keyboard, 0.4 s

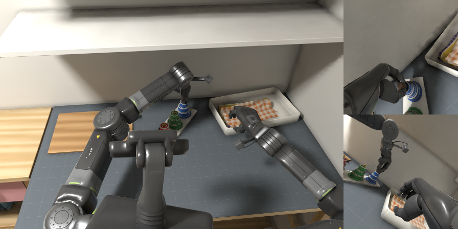R 246 748 792, -19 79 58, -24 -61 75, 30, tips 15 24 124, 21 69 125, 4 69 125, -13 70 122, -28 72 109. L 59 760 950, 0 100 0, -7 0 -100, 11, tips 15 -34 124, 23 -59 125, 6 -62 125, -11 -43 56, -22 -42 51. Base. Camera 855, 0 67 74, 100 -1 0

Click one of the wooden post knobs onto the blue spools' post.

R> x1 L> f6 x11
